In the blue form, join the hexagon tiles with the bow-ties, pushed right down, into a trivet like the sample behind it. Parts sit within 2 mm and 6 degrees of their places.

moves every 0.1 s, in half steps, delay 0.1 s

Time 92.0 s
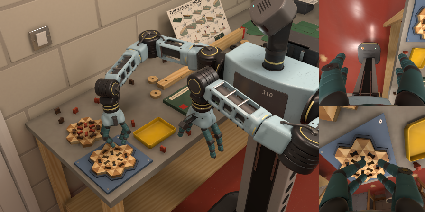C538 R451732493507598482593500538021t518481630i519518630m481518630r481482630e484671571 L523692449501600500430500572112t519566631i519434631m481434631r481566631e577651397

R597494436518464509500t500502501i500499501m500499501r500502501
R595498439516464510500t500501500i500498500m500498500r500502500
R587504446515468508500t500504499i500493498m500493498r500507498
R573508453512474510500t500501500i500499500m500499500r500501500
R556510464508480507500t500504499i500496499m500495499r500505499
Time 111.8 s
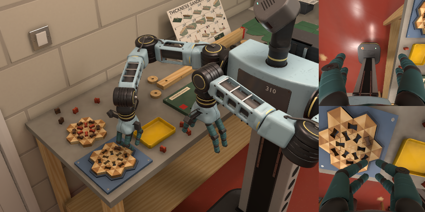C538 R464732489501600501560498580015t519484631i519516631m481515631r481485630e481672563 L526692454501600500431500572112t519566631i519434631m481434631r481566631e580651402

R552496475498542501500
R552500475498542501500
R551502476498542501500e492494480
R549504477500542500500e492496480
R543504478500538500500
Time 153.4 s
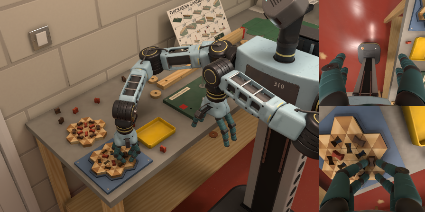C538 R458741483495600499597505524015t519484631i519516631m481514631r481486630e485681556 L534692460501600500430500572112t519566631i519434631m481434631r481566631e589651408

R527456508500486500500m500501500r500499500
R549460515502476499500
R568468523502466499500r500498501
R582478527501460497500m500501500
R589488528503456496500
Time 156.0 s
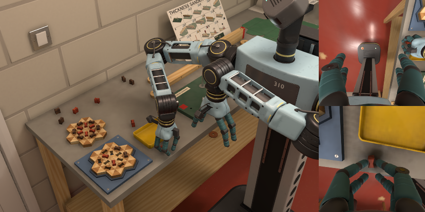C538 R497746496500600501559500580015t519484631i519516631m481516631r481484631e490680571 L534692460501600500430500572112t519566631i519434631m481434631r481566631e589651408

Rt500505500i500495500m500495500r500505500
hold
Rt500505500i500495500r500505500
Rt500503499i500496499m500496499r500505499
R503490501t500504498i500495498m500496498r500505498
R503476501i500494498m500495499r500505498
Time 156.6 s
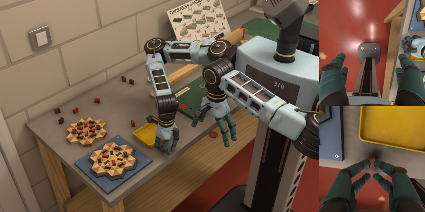C538 R497746496500600501559500580006t519489631i519512631m481510631r481490631e490680571 L534692460501600500430500572112t519566631i519434631m481434631r481566631e589651408

R499454498m500497499
R494434497500498500500t500503499
R474428489500492500500e494478492
R444436479500484500500
R418454468500478500500
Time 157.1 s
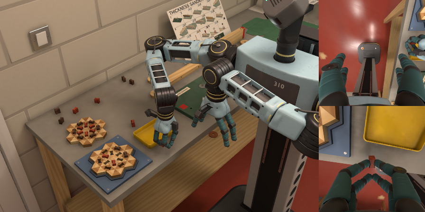C538 R495736496500600500558500581005t519490631i519511631m481508630r481493630e490678571 L534692460501600500430500572112t519566631i519434631m481434631r481566631e589651408

R401472461500474500500
R396488460500472500500
R391496460499472503500
R396504461499472503500
R404512462499474503500
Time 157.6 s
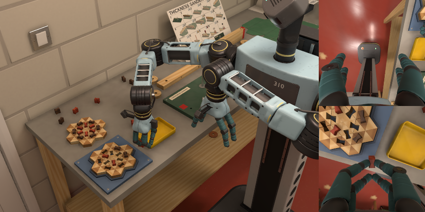C538 R474730488501600501542499591005t519490631i519511631m481508630r481493630e486677563 L534692460501600500430500572112t519566631i519434631m481434631r481566631e589650408

R419520470499478503500
R438528476499484503500
R461530486499490503500
R483528493499494503500
R495520498
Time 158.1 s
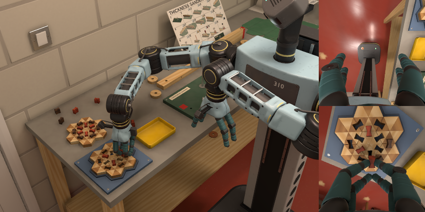C538 R457735482501600500528499596005t519490631i519511631m481508630r481493630e484680553 L534692460501600500430500572112t519566631i519434631m481434631r481566631e589650408

hold
R503504501499500503500
hold
hold
hold
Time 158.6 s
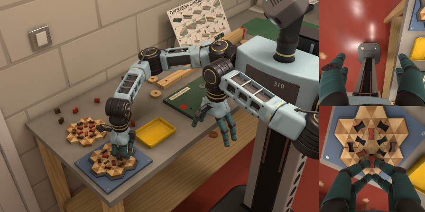C538 R456738481500600500527500596005t519490631i519511631m481508630r481493630e484681553 L534692460501600500430500572112t519566631i519434631m481434631r481566631e589650408

R502500499508500498500
R501502497514500497500
R503502496514500497500
R503500496
hold
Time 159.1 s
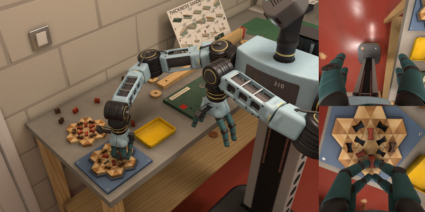C538 R456738481502600507527493596005t519490631i519511631m481508630r481493630e484681549 L534692460501600500430500572112t519566631i519434631m481434631r481566631e589650408

hold
hold
hold
R503500501
R503502501
R503504501
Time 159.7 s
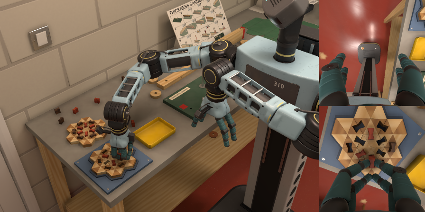C538 R456738481501600507527493596005t519490631i519511631m481508630r481493630e484681548 L534692460501600500430500572112t519566631i519434631m481434631r481566631e589650408

R503506501
R503508501
R503508501
R503508501
R503508501
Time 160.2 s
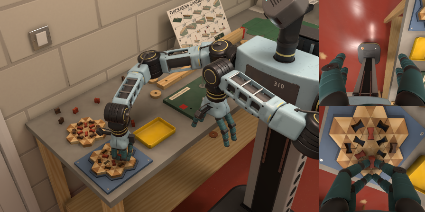C538 R456740481501600507527493596005t519490631i519511631m481508630r481493630e484681548 L534692460501600500430500572112t519566631i519434631m481434631r481566631e589650408

R504508500
R504508500
hold
hold
hold
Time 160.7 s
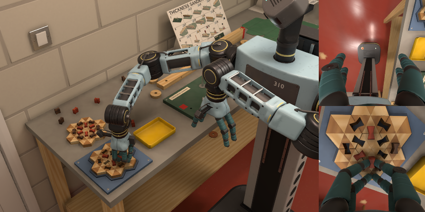C538 R456742481501600507527493596005t519490631i519511631m481508630r481493630e484682548 L534692460501600500430500572112t519566631i519434631m481434631r481566631e589650408

Rt500502500
Rt500501500i500498500r500501500
Rt500499500i500501500m500501500r500499500
Rt500497500i500503500m500504500r500496500
Rt500496500i500505500m500505500r500495500
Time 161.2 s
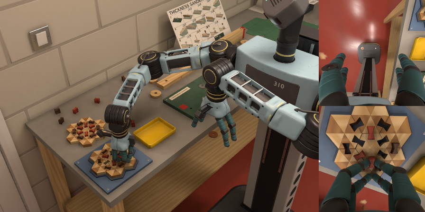C538 R456742481501600507527493596007t519489631i519512632m481508630r481493630e484682548 L534692460501600500430500572112t519566631i519434631m481434631r481566631e589650408

hold
Rt500497500
hold
hold
Rt500499500
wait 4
Rt500499499
hold
Rt500501500m500501500r500498500
Rt500501501m500502501r500497501
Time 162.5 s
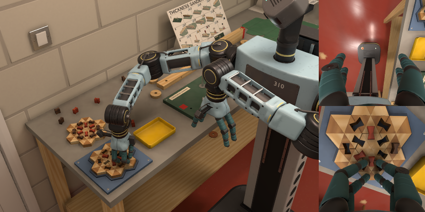C538 R456742481501600507527493596016t519484630i519517632m481513630r481487630e484682548 L534692460501600500430500572112t519566631i519434631m481434631r481566631e589650408

Rm500503501r500497501
hold
hold
Rt500499500r500499500
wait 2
R503480501
R503462505500502500500
R504454521498512496500
R506460542496522493500
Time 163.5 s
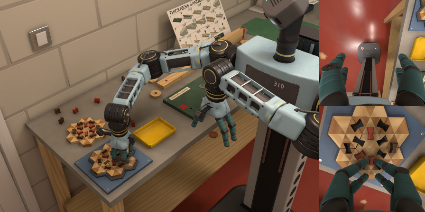C538 R456739482501600507527493596016t519484631i519517632m481515631r481484631e484681549 L534692460501600500430500572112t519566631i519434631m481434631r481566631e589650408

R506470560493534490500
R508476572492540489500
R508484577491544487500
R509488579491546487500
R510494580489546488500
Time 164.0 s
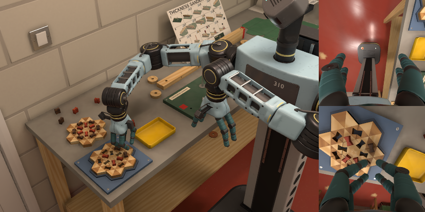C538 R457733493509600501549495587017t519484631i519517632m481515631r481484631e486678562 L534692460501600500430500572112t519566631i519434631m481434631r481566631e589651408

R510496580489546488500
R510498580488544490500
R509496581488544490500
R510496580486544491500
R510496580486546491500
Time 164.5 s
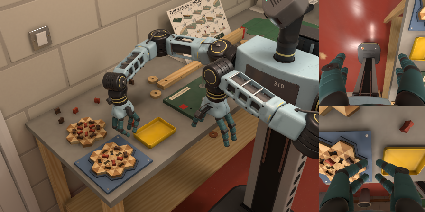C538 R459732510514598488575497567017t519484631i519517632m481515631r481484631e495673580 L534692460501600500430500572112t519566631i519434631m481434631r481566631e589651408

R510500580486546494500
R509504579486546494500e564464562
R510508576487542496500e561472552
R510512567487538496500
R509518556489532497500
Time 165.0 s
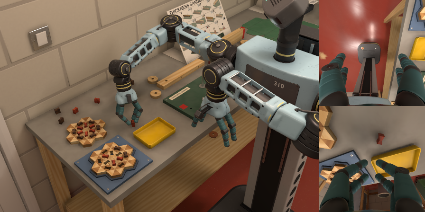C538 R461733527512595473592499538017t519484631i519517632m481515631r481484631e508665595 L534692460501600500430500572112t519566631i519434631m481434631r481566631e589651408

R509524543492524497500
R505524527496514500500
R505522513
hold
R503506501
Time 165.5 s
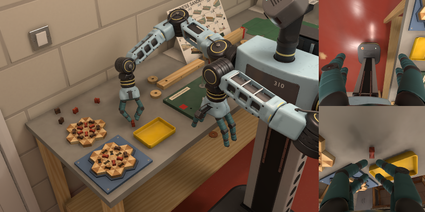C538 R462738536508593465598500522017t519484631i519517632m481515631r481484631e515662599 L534692460501600500430500572112t519566631i519434631m481434631r481566631e589651408

hold
hold
hold
R504514498
R505528497
R505534497
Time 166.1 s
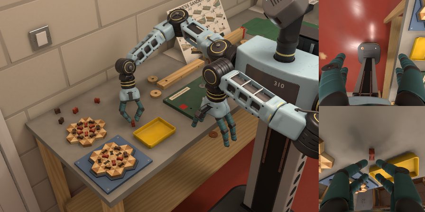C538 R462739536508593465598500522017t519484631i519517632m481515631r481484631e515662599 L534692460501600500430500572112t519566631i519434631m481434631r481566631e589651408

R504528500
R504516500
R503506501
hold
hold
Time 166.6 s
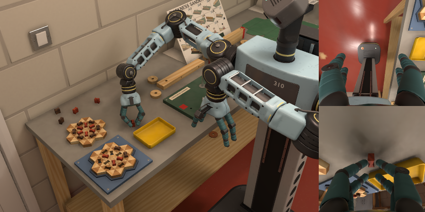C538 R462745536508593465598500522017t519484631i519517632m481515631r481484631e513663598 L534692460501600500430500572112t519566631i519434631m481434631r481566631e589651408

hold
Rt500505500i500494499m500496500r500504500
hold
Rt500505500m500496500r500504500
Rt500501499i500497499
Rt500503499i500495499m500496499r500504499
hold
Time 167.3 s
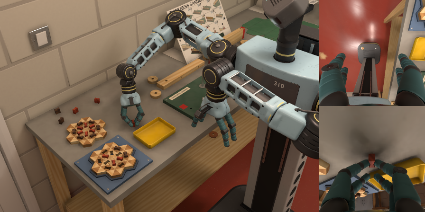C538 R462745536508593465598500522007t519488631i519512631m481512631r481488631e513663598 L534692460501600500430500572112t519566631i519434631m481434631r481566631e589651408

R503488501m500497499r500503499
R503472501t500503499m500498499r500502499
R502448495500504500500i500495498r500502499
R501426488500508500500
R495424473500516500500m500499500
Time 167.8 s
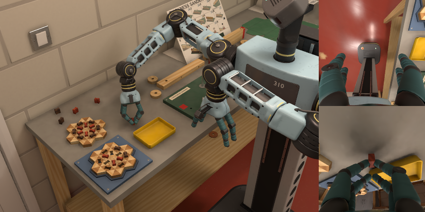C538 R462739535507593465598500521005t519489631i519511631m481508629r481492629e515661599 L534692460501600500430500572112t519566631i519434631m481434631r481566631e589651408

R489440454500528500500
R485462436500538500500
R482478426498544501500
R481488424498544501500
R482492426498544501500
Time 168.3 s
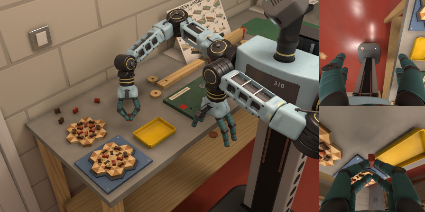C538 R459729526500594465600500501005t519489631i519510631m481508630r481492629e512662597 L534692460501600500430500572112t519566631i519434631m481434631r481566631e589651408

R482496426498544501500
R482498426498546501500
R482498426500546500500
R482498426500546500500
R482500426500546500500
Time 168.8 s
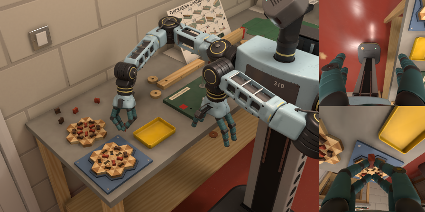C538 R454729510489594467595500468005t519489631i519510631m481508630r481492629e503667590 L534692460501600500430500572112t519566631i519434631m481434631r481566631e589651408

R482504426498546501500
R483508428498544501500
R485510431499540503500
R487516441499534503500
R489522454501528502500
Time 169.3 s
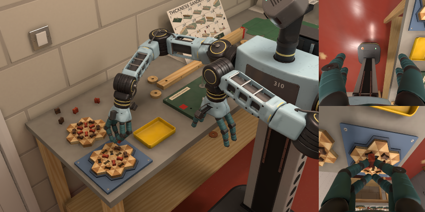C538 R449730494479594472579500439005t519489631i519510631m481508630r481492629e494674578 L534692460501600500430500572112t519566631i519434631m481434631r481566631e589650408

R493526470500520500500e482512466
R498524483e491504482
R502518495e496500493
Re500502500
hold
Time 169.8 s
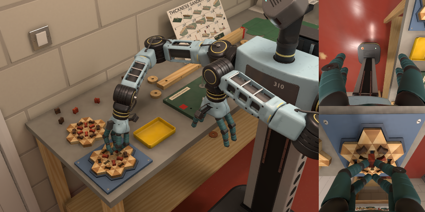C538 R447735487475594475570500428005t519489631i519510631m481508630r481492629e490677571 L534692460501600500430500572112t519566631i519434631m481434631r481566631e589651408

hold
R502498499
hold
R502500499498500501500
R502500499496500500500
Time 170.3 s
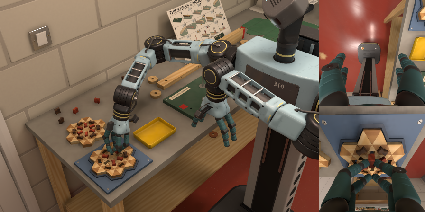C538 R447736487475594475570500428005t519489631i519510631m481508630r481492629e490678571 L534692460501600500430500572112t519566631i519434631m481434631r481566631e589651408

R504502498495500498500
R504504498
R502506499
R502506499
R502506499
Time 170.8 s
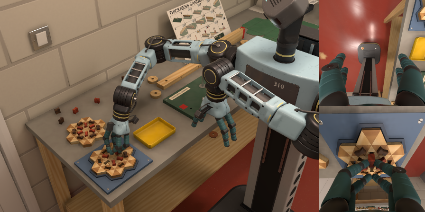C538 R447737487476593473570497428005t519489631i519510631m481508630r481492629e490678572 L534692460501600500430500572112t519566631i519434631m481434631r481566631e589651408

R504508500
R503508501
R503510501
R502510499
R502508499
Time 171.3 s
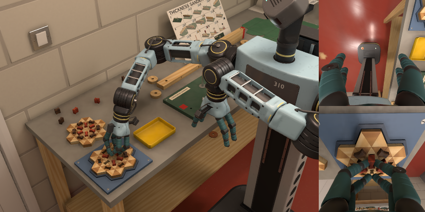C538 R447739487476593473570497428005t519489631i519510631m481508630r481492629e490678572 L534692460501600500430500572112t519566631i519434631m481434631r481566631e589651408

R503506501
R503502501
hold
hold
R502482499
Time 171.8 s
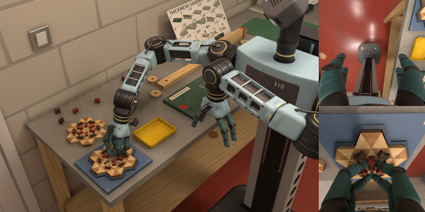C538 R447740487476593473570497428005t519489631i519510631m481508630r481492629e490679572 L534692460501600500430500572112t519566631i519434631m481434631r481566631e589651408

R502468499
R503468501
R503482501501500502500
hold
hold
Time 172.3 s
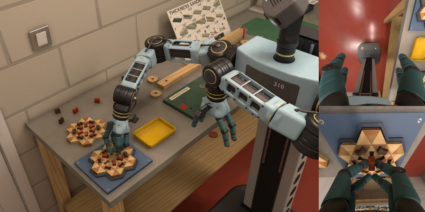C538 R447736487475593473570498428005t519489631i519510631m481508630r481492629e490678572 L534692460501600500430500572112t519566631i519434631m481434631r481566631e589651408

hold
R503482501
R505466509
R506458533
R508462563
R512472593
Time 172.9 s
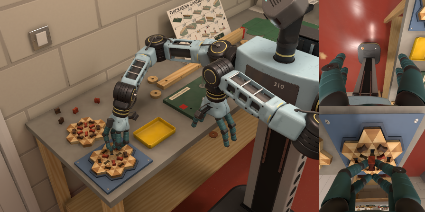C538 R447732489475593473570498428005t519489631i519510631m481508630r481492629e491676574 L534692460501600500430500572112t519566631i519434631m481434631r481566631e589651408

R513482612
R514490621503500501500
R513498624
R513506624
R514514621
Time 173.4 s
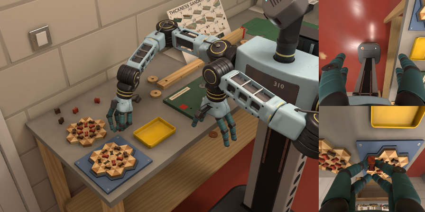C538 R449728511474593474570499428005t519489631i519510631m481508630r481492629e503667591 L534692460501600500430500572112t519566631i519434631m481434631r481566631e589651408

R512530609502500499500
R510546588
R507558557
R506558529
R503546510
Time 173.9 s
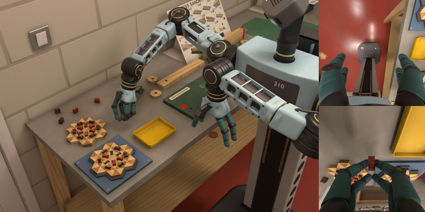C538 R451736533475593474570499428005t519489631i519510631m481508630r481492629e515660599 L535692460501600500430500572112t519566631i519434631m481434631r481566631e589651408

R504532503
hold
hold
hold
hold
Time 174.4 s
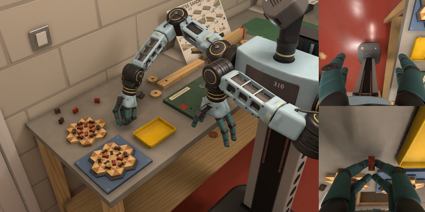C538 R451743534475593474570499428005t519489631i519510631m481508630r481492629e514660598 L534692460501600500430500572112t519566631i519434631m481434631r481566631e589651408

R502500499
R502502499503500501500
R504506498
R504508498
R504508498
R502508499
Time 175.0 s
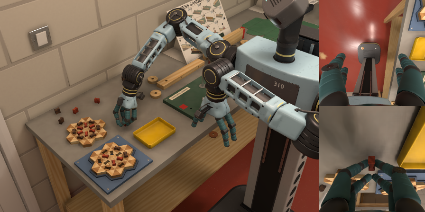C538 R451744534474594476570500428005t519489631i519510631m481508630r481492629e513661598 L534692460501600500430500572112t519566631i519434631m481434631r481566631e589651408

R503506501
R503506501
R503506501
R502506499
R502506499
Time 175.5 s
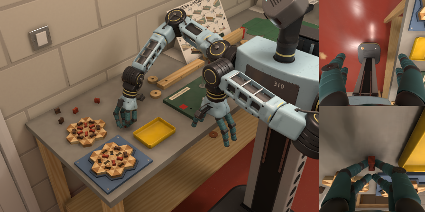C538 R451746534474594476570500428005t519489631i519510631m481508630r481492629e513661598 L534692460501600500430500572112t519566631i519434631m481434631r481566631e589651408

R502506499
R504506500
R504504500
hold
R502496499
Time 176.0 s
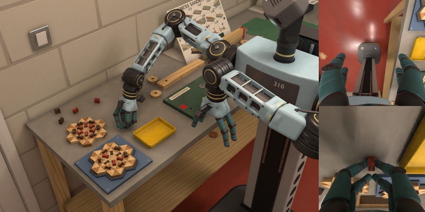C538 R451747534474594476570500428005t519489631i519510631m481508630r481492629e512661597 L534692460501600500430500572112t519566631i519434631m481434631r481566631e589651408

hold
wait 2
R503498501
hold
Rt500501500i500497499
Rt500501500i500499500
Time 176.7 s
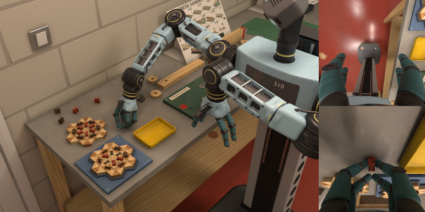C538 R451747534474594476570500428005t519489631i519510631m481508630r481492629e512661597 L534692460501600500430500572112t519566631i519434631m481434631r481566631e589651408

Rt500498500i500502500m500502500r500498500
Rt500496500i500504500m500504500r500496500
Rt500493500i500508500m500509501r500492501
Rm500509501r500492501
Rm500507501r500493501
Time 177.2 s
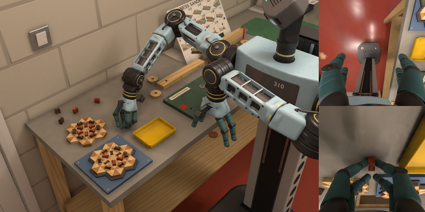C538 R451747534474594476570500428013t519485631i519514631m481511630r481489630e512661597 L534692460501600500430500572112t519566631i519434631m481434631r481566631e589651408

Rr500495501
hold
hold
R503482501m500501500
R504464503498500501500
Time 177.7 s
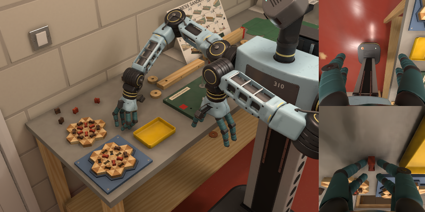C538 R451747534474594476570500428021t519481631i519519631m481518631r481482631e512661597 L534692460501600500430500572112t519566631i519434631m481434631r481566631e589651408

R504448503
R504446500
R504460498
hold
hold
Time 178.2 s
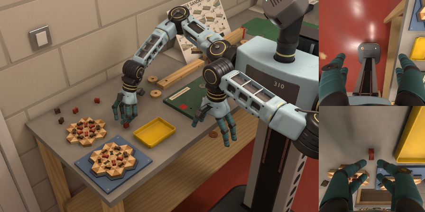C538 R451738534474593475570500428022t519481631i519519631m481519631r481481631e516659599 L534692460501600500430500572112t519566631i519434631m481434631r481566631e589651408

hold
hold
R503488501t500501500i500499500
R503480501t500504499i500494499m500495499r500505499
R502484499t500503500i500497500m500497500r500502500
R502498499500502500500t500503499i500495499m500496499r500505499
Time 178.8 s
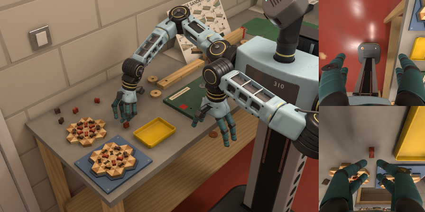C538 R451736534474593475570500428017t519483631i519516631m481517630r481483631e516659599 L534692460501600500430500572112t519566631i519434631m481434631r481566631e589651408

R502508499t500499500i500501500m500501500r500499500
R502510499t500499500i500501500m500501500r500500501
R502506499t500499501m500501501r500499501
hold
hold
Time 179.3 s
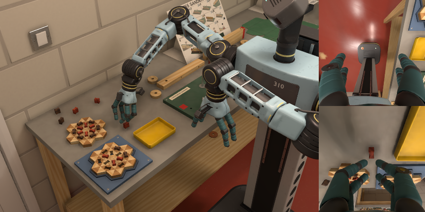C538 R451737534474593475569500428016t519483631i519516631m481516631r481484631e515659599 L534692460501600500430500572112t519566631i519434631m481434631r481566631e589651408

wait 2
R503520501
R504538500500498500500
R504542500
R504532498
hold
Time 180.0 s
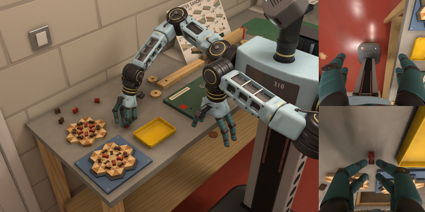C538 R451743534474593475570500428016t519483631i519516631m481516631r481484631e514660598 L534692460501600500430500572112t519566631i519434631m481434631r481566631e589651408

R503506501
hold
hold
Rt500506500i500496500m500495500r500506500
hold
Rm500495500
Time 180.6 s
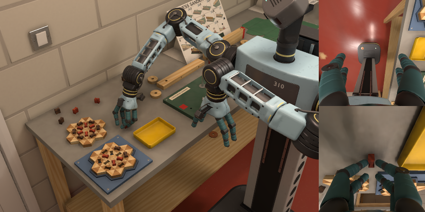C538 R451745534474593475570500428012t519486631i519515631m481514631r481486631e513660598 L534692460501600500430500572112t519566631i519434631m481434631r481566631e589651408

Rt500502499i500499500m500498499r500502499
Rt500504498i500495498m500495498r500506498
hold
R503490501
R503472501i500496499
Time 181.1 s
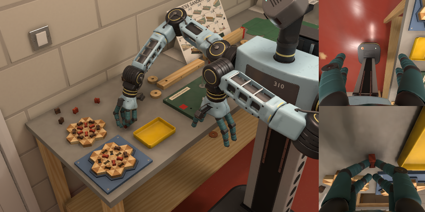C538 R451745534474593475570500428006t519490630i519512630m481508630r481493630e513660598 L534692460501600500430500572112t519566631i519434631m481434631r481566631e589651408

R502450495
R502430487
R500426462
R497436429
R494456397
